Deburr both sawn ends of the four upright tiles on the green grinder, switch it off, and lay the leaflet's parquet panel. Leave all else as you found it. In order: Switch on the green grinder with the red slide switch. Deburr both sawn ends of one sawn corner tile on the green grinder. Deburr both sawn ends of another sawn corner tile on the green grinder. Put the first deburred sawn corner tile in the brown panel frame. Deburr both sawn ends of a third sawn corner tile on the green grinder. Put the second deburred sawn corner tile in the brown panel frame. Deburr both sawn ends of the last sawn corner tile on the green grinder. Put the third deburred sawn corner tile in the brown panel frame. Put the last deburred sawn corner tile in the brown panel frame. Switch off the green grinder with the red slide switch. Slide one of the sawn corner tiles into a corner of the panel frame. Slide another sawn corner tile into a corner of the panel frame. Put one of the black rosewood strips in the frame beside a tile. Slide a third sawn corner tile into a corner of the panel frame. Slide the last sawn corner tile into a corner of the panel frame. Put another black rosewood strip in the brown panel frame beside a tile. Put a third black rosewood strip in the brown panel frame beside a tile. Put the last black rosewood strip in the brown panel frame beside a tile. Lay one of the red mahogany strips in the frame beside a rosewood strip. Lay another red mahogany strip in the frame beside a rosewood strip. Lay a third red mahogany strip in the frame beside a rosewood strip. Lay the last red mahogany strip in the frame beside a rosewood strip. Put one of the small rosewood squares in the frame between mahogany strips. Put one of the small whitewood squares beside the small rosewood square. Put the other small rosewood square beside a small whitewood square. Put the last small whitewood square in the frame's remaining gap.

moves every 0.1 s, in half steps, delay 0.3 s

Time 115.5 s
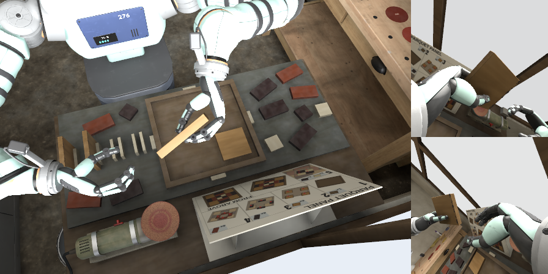C565 R457631299571527565567498426036t513515605i520563605m505564605e351649328 L494613305431538439428468562009t513475605i520454606m506454605e553615399

R393614596405432534500e422482554
R401600591420430531500e436478549 Lt504482494
R418578579438436526500e451476541
R437556562455446522500e467478529
R458534540474462516500
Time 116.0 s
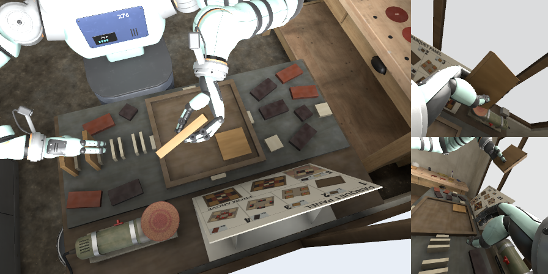C565 R427666322528592526596474489036t513515605i520563605m505564605e326646343 L494613305431538439428468562009t513475605i520454606m506454605e553615399

R479514521488480508500
hold
hold
Lt501483494i498510496
hold
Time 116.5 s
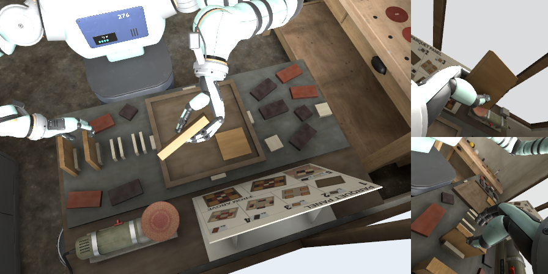C565 R414678333511599503595489529036t513515605i520563605m505564605e321642348 L494613305431538439428468562009t514475605i520453606m506454605e553615399

hold
hold
hold
hold
hold
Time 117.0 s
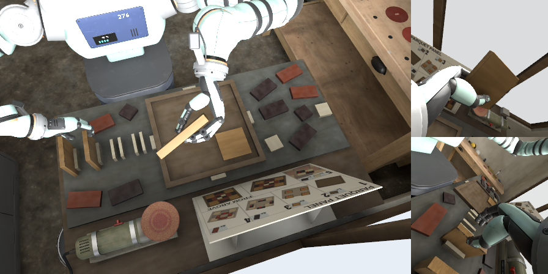C565 R414678333510599503595489529036t513515605i520563605m505564605e321642348 L494613305431538439428468562009t513475605i521454606m506454605e553615399

hold
hold
R500508503 L496506496502506490500
R500522503 L491518487504510478500
R501540501 L483534469506518462500
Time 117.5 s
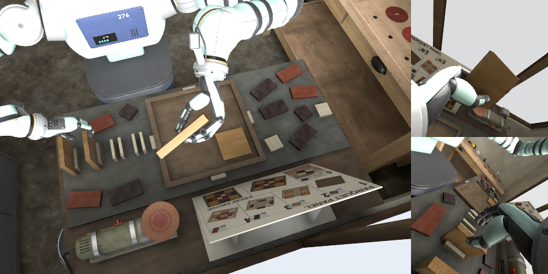C565 R414678333510599503595489529036t513515605i520563605m505564605e321642348 L494613305431538439428468562009t513475604i521454606m506454605e553615399

R501556501t500504500i500497500m500497500 L475550458511524447500
R499564501t500506500i500495500m500495500 L472560450512528438500
R499562501t500506500m500495500 L469562450512530436500
R500546503t500505500i500495500m500494500 L469562450514530434500
R501524504t500505500i500495500m500494500 L469562450514530434500
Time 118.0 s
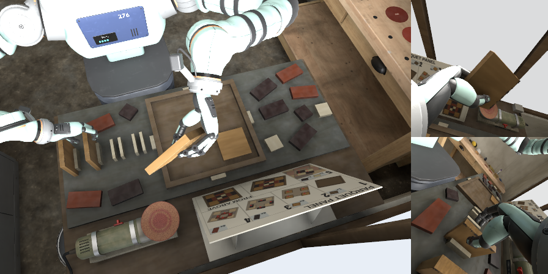C565 R415689333510599503595489529033t513516605i520562605m505562605e321650349 L491624297439564453431487572009t513475604i521454606m506454605e545616388

R500508503t500505500i500495500m500494500 L469564450516530434500
Rt500504500i500495500m500494500 L470568452519530437500
Rt500505500i500495500m500494500 L476574455524528449500
Rt500505500i500495500m500494500 L484578458530524465500
Rt500501500i500495500m500499500 L493572466532514485500
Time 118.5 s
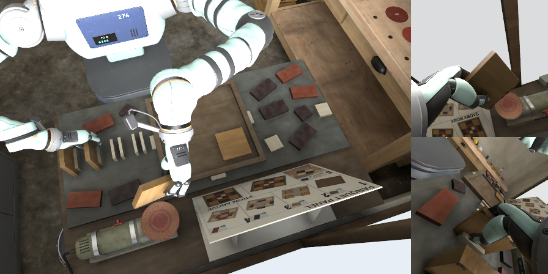C565 R414698333510599503595489529017t513525605i520554605m505553606e321654350 L483643283480596479456510589009t513475604i521454606m506454605e525618371

Rt500502499i500499500m500497499 L500560476530504500500
Rt500509497i499497498m500495497 L504538486521500505500
Rt501515495i499494497m500492496 L503516495512500505500
Rt501518494i499492497m499491496 L501504501
R501496504i499493498m499491496
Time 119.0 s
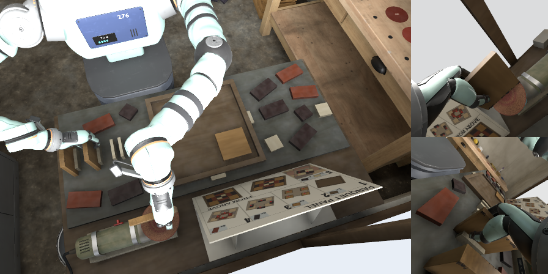C565 R414698333510599503595489529011t513526605i520550606m505550606e321654350 L481663274497600509471491595009t513475604i521454606m506454605e503626361

L503496506500500500500
R501494504
R501484501t502516494
R501470501
R500448503
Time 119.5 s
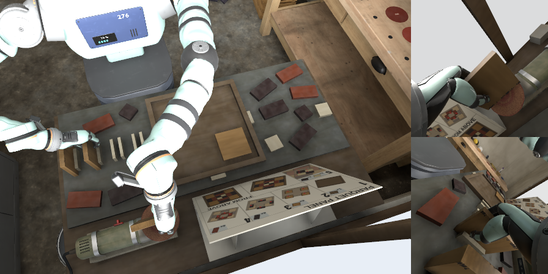C565 R414698333510599503595489529009t513528604i520550605m505549606e321654350 L481664273496599513471486595009t513475604i521454606m506454605e500626361

R501432504
R503440503
R503458503
R501478501
hold
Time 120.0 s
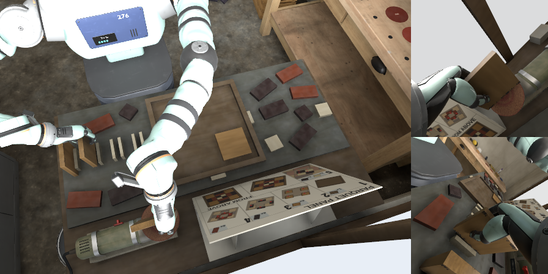C565 R414687333510599503595490529009t513528604i520550605m505550606e321646349 L481664273496599513471486595009t513475604i521454606m506454605e500626361

hold
hold
hold
hold
L505496509
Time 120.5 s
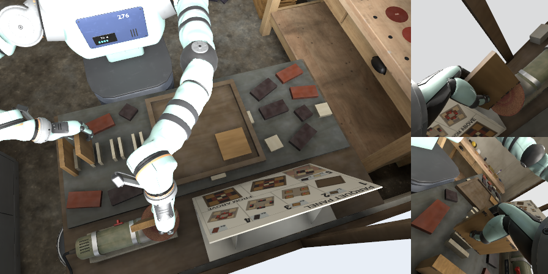C565 R414683333510599503595489529009t513528604i520550605m505550606e321645348 L481664273496599513471486595009t513475604i521454606m506454605e500626361

L507496510
hold
hold
R501496504
hold
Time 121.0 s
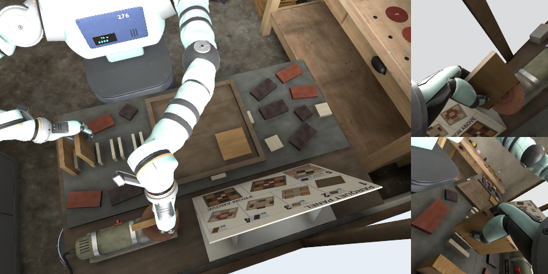C565 R414683333510599503595489529009t513528604i520550605m505550606e321645348 L482664274496599513471487595009t513475604i521454606m506454605e502626361

hold
hold
hold
hold
hold
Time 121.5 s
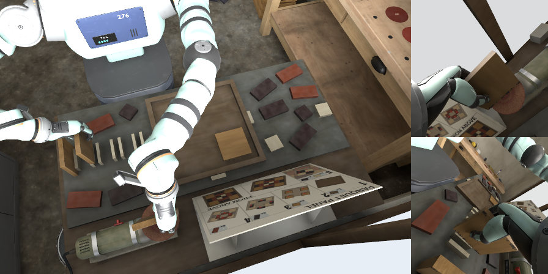C565 R414683333510599503595489529009t513528604i520550605m505550606e321645348 L482664274496599513471486595009t513475604i521454606m506454605e502626361

hold
hold
hold
hold
hold
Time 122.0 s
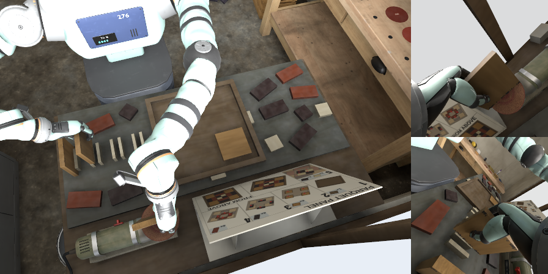C565 R414683333510599503595489529009t513528604i520550605m505550606e321645348 L482664274496599513471486595009t513475604i521454606m506454605e502626361

hold
hold
hold
Lt503482495i498508497
hold
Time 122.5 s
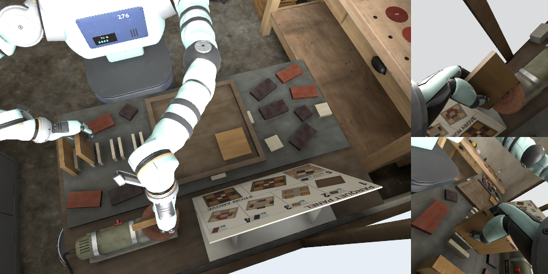C565 R414683333510599503595489529009t513528604i520550605m505550606e321645348 L482664274496599513471486595009t513475604i521454606m506454605e502626361

hold
hold
hold
hold
hold
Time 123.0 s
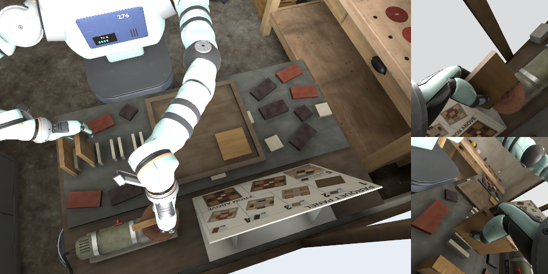C565 R414683333510599503595489529009t513528604i520550605m505550606e321645348 L482664274496599513471486595009t514475605i521454606m506454605e502626361

hold
L503500503500500506500
L504504502500498508500
Rt500516495i499492497 L503504503500498506500
L501502504500500503500
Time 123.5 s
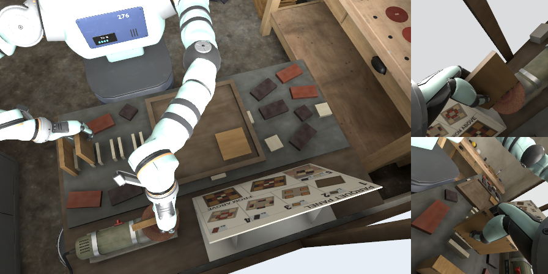C565 R414683333510599503595489529009t513528604i520550605m505550606e321645348 L482664274496599513471486595009t514475605i521454606m506454605e502626361

hold
L503496506
L503496506
L503498506
hold
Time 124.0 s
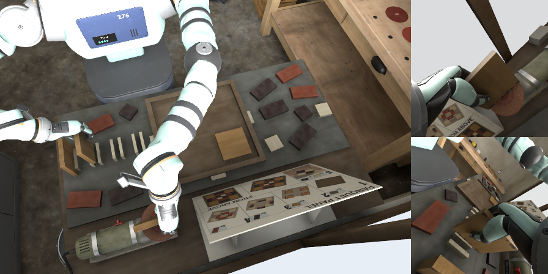C565 R414683333510599503595489529009t512528605i520549605m505549606e321645348 L482666273492599513471485595009t514475605i521454606m506454605e502627361

L500500506
hold
Rt502517494
hold
L503498506
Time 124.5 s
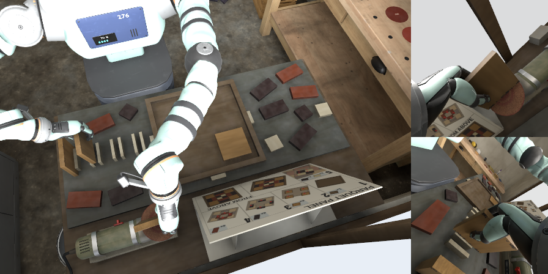C565 R414683333510599503595489529009t512528605i520549605m505549606e321645348 L482666273492599513471485595009t514475605i521454606m506454605e502627361

hold
L503498506
hold
L500498506
hold
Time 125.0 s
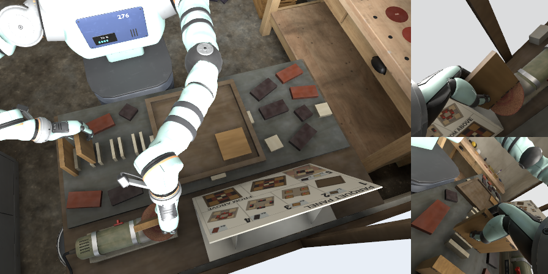C565 R414683333510599503595489529009t513528605i520549605m505549606e321645348 L482667273492599513471485595009t514475605i521454606m506454605e503628361

hold
hold
L503498506
hold
L501498504
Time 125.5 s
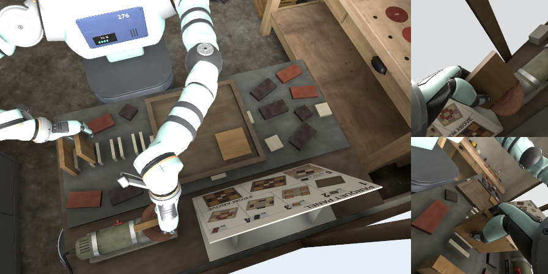C565 R414683333510599503595489529009t513528605i520549605m505549606e321645348 L482667273492599513471485595009t514475605i521454606m506454605e503628361

L501498504
hold
L501498507
hold
L503498506
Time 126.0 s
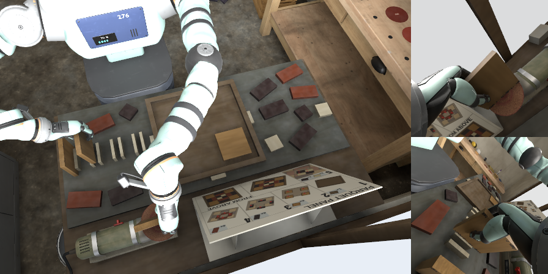C565 R414683333510599503595489529009t513528605i520549605m505549606e321645348 L482667273492599513471485595009t514475605i521454606m506454605e503628361

L501498504
L501500504t501482494
Rt503517494i498493497
hold
hold
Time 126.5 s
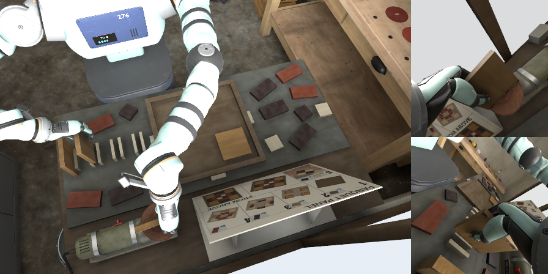C565 R414683333510599503595489529009t513528605i520549605m505549606e321645348 L482668274492599513471485595009t514475605i521453606m506454605e503628361

Li497510496m499506497
L501500504
hold
L501502504
Lt498483494
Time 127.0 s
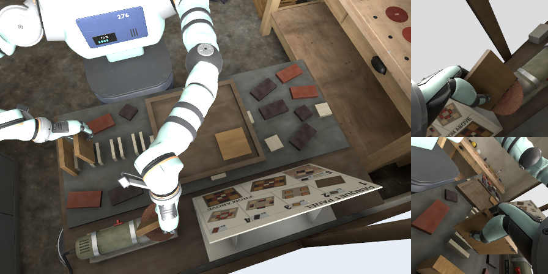C565 R414683333510599503595489529009t514528605i520550605m505549606e321645348 L482668274492599513471485595009t515475605i521453606m506454605e503628361

hold
hold
hold
hold
L501502504t496483494m499505498
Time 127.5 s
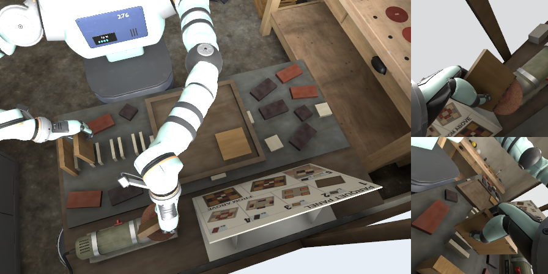C565 R414683333510599503595489529009t514528605i520550605m505549606e321645348 L482668274491599513471485595009t516475605i521452606m505455605e503629361

hold
hold
L503498503
L503496503497500500500
Rt500517494 L501492507486500496500
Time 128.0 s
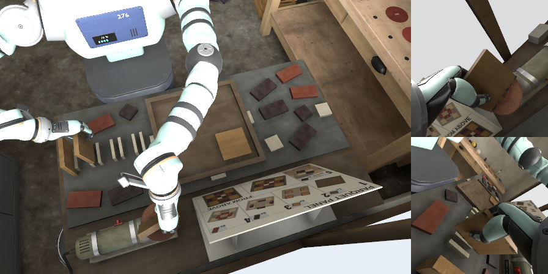C565 R414683333510599503595489529009t514528605i520550605m505549606e321645348 L482668274491599513471485595009t515475605i521452606m505455605e503629361

L501488510475500490500
L499486514468500488500
L498486515464500487500i498509497m500508496
L495488515462500488500
L495490512465500488500
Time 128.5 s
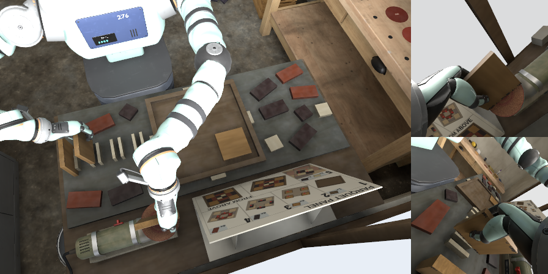C565 R415683333510599503595489529009t513528605i520550605m505549606e321645348 L482667274497600501470498595009t511474604i520454606m505453606e513628364

R501498501 L497492511472500490500
L498494510481500493500t503484495i498508497m499509495
hold
hold
hold
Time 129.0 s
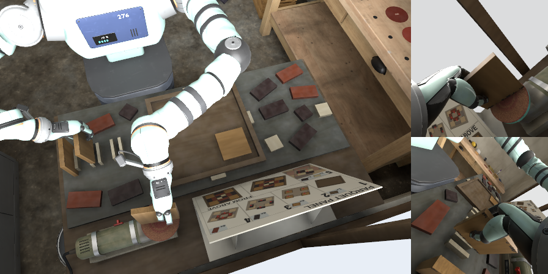C565 R414683333510599503595489529009t513528605i520550605m505549606e321645348 L481665276508595470472531591009t510474604i521454606m505452606e522629367

Lt504483495
hold
hold
hold
L501496501
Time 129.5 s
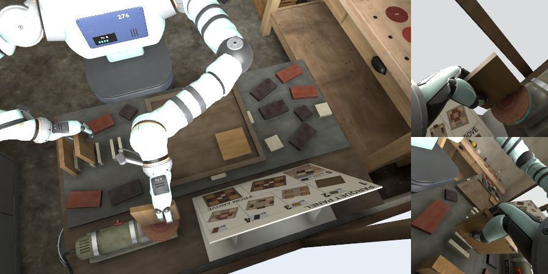C565 R415683333510599503595489529009t513528605i520550605m505549606e321645348 L481665276508594468472533590009t511475604i521454606m505453606e522629367

hold
hold
hold
Lt505482494
hold
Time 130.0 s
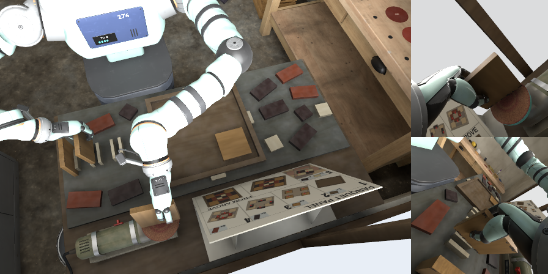C565 R415683333510599503595489529009t513528605i520550605m505549606e321645348 L481665276508594468472533590009t511475604i521454606m505453605e521629367

hold
L500498503497500500500
L499502501496500498500
L499506501495500497500
L499506501495500497500
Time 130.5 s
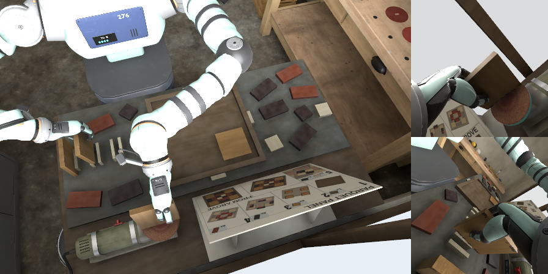C565 R415683333510599503595489529009t513528605i520550605m505549606e321645348 L481665276508594468472533590009t512475604i521454606m505453605e522629367

L499506501496500498500
L501504501
L501502501i497509496m500507497
L501502501
hold
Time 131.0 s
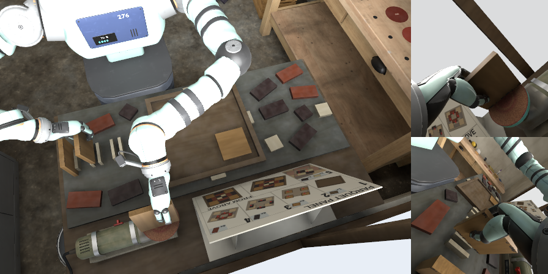C565 R415683333510599503595489529009t513528605i520550605m505549606e321645348 L480667275510593464473537589009t513475604i521454606m505453605e521630367

Ri499494498m500492496 Lt501483495i498511496
L503500503
L503502500
Lt499482494m500504498
hold
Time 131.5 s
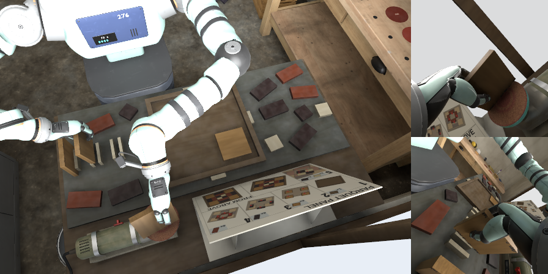C565 R414683333510599503595489529009t513528605i520550605m506549606e321645348 L480668275510593464473537589009t515475605i520453606m505455605e521631366

hold
hold
L501498504
L503500503
Lt498482494
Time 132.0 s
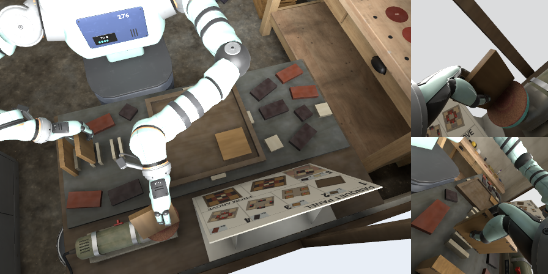C565 R415683333510599503595489529009t513528605i520550605m506549606e321645348 L480668274510593464473537589009t515475605i521453606m506455605e521631366

L501498501
L500498503
L500498503
L501492504t503483495i497510496m499507497
L503482503
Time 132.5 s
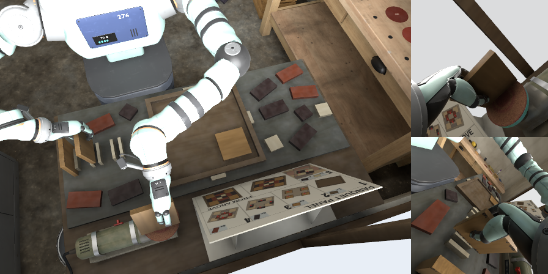C565 R415683333510599503595489529009t513528605i520550605m506549606e321645348 L480669274510593464473537589009t512475605i521454606m506453605e521632366

L503472500
L501472499
L503478500
L501486501
Lt505482494
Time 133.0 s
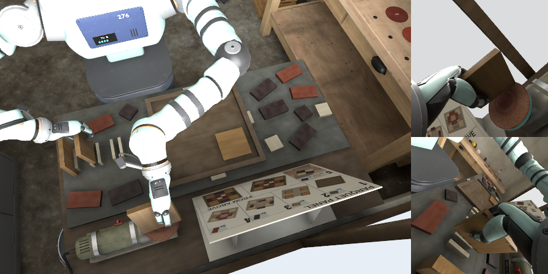C565 R415683333510599503595489529009t513528605i520550605m506549606e321645348 L481666274510593464473537589009t511475605i521454606m506453605e520630366

hold
L501496504
hold
hold
hold
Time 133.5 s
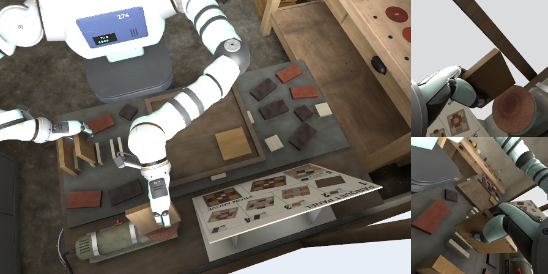C565 R415683333510599503595489529009t513528605i520550605m506549606e321645348 L481664273510593464473537589009t511475605i521454606m506453605e520629366

hold
Lt506482495
L501494504
L504488510
L510482520
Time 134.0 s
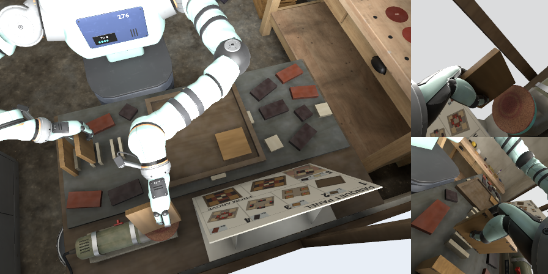C565 R415683333510599503595489529009t513528605i520550605m506549606e321645348 L481664273510593464473537589009t511475605i521454606m506453606e520629366

R501494504 L522486539503502500500
R501486504 L531494558506508500500
R503464503 L537496569516524499500
R504440502 L541498573527540500500
R512416495 L544504573534552502500
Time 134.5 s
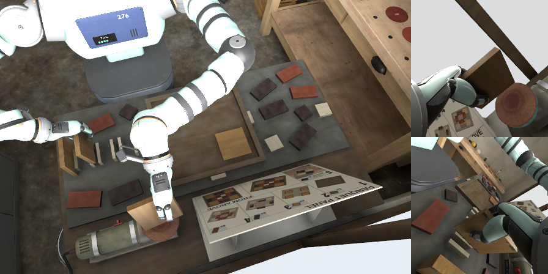C565 R414683333510599503595489529009t513528605i520550605m506549606e321645348 L483662279510593465474536590009t512475605i521454606m506453605e528628371

R522406483500502500500 L543510572538562504500
R546422461500510503500 L540516569534568505500
R568450444500520506500t501518493m498491496 L539522567527568506500
R582474435500532506500 L539532564519568507500
R586488431498540507500 L535538563514570506500
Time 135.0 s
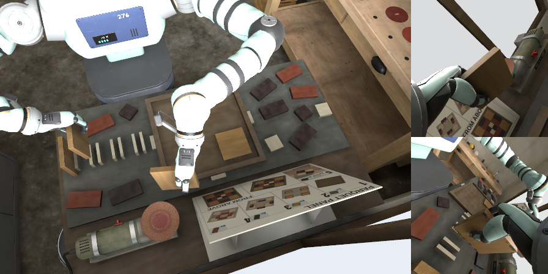C565 R417666331510599503595489529009t513528605i520550605m506549606e324638345 L493663297500599486511514598009t513475605i521453606m506454605e544626383

R586496431498544510500 L533542564507570505500
R585498430498546510500 L530542564503570503500
R585496430497546508500 L528548561499568499500
R586496428495544507500 L525554555493562495500
R586498428497544508500 L519560542493548495500
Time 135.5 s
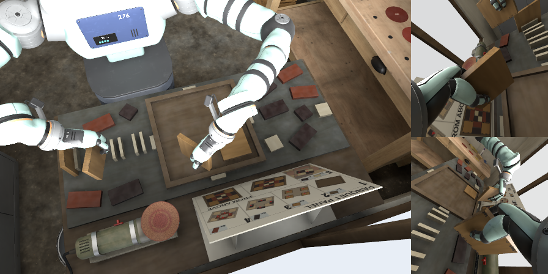C565 R438660313503600502600497499009t513529604i520550605m505549606e346635329 L502673315494600504568501573009t513475605i521453606m506454605e554635395

R585498430497546508500 L513560529496530496500
R585498430497546508500 L506546516499516499500
R583500428497544508500 L500528508
R580502431494542508500 L498512504
R570508440494540508500
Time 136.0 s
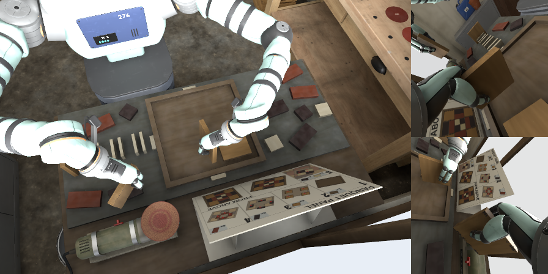C565 R462659293494600503591507459009t513529604i520550605m505549606e374629322 L509689327499600501595501533009t513475605i521453606m506454605e556646401

R543518464494530505500
R516524485494518503500
R499518496496510501500
R494506500
R496500501499500499500
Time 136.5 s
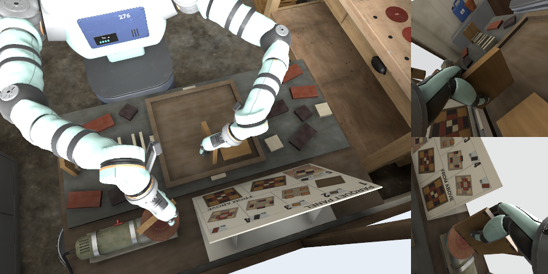C565 R481661277487599506569513429009t513529604i520550605m505550606e407625328 L510693328499600501595501530009t513475605i521453606m506454605e556649401

hold
R498496504
hold
R493496504t500516494m500491496 L496496501
L493496501
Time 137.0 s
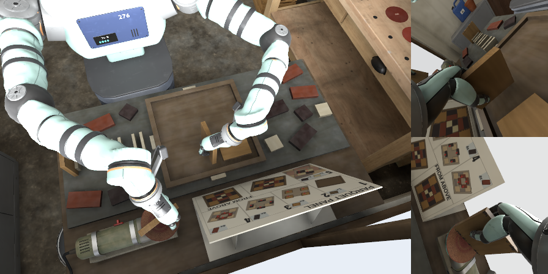C565 R482664276487599505566512426009t513529604i520550605m505550606e408626328 L509693328499600501595501530009t513475605i521453606m506454605e556649401

hold
R496496504
L499496501
Lt505482493i497511495
hold
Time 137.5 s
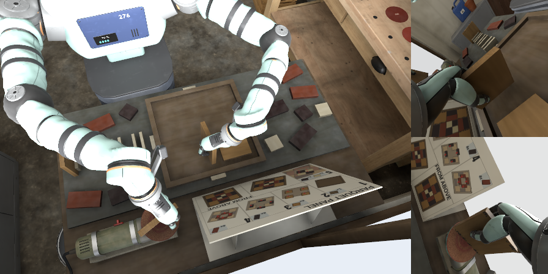C565 R481664276487599504566512426009t513529604i520550605m505550606e407626328 L509693328499600501595501530009t513475605i521453606m506454605e556649401

hold
hold
R496498501501500501500
R497502500504500504500
R500504500507500507500
